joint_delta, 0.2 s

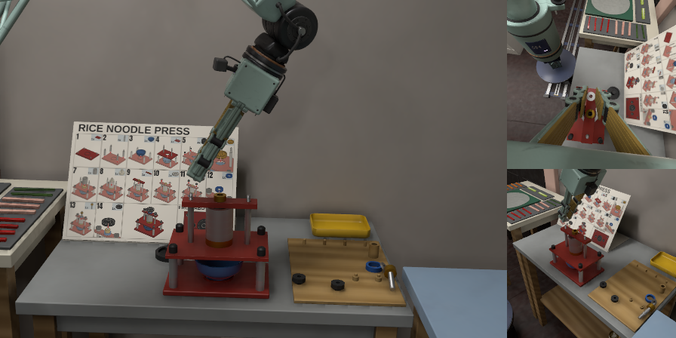R joints -11 31 100 17 75 27, 615 213 1021, -46 20 -87, 41 91 -1, 21. Torso joints 26. Camera 194 -965 1406, 40 87 -30, 91 -41 3

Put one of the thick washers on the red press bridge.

R500516501521518488491
